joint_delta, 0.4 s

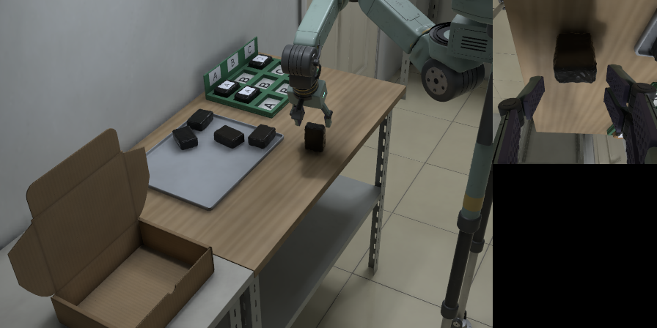R joints 27 115 -88 127 -68 103 2, 529 131 104, 5 -44 -90, 100 10 1, 65. Torso joints 619. Base. Camera -66 1415 999, 43 -68 -59, -86 -50 -5

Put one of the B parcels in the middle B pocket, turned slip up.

R627456561492550426757500
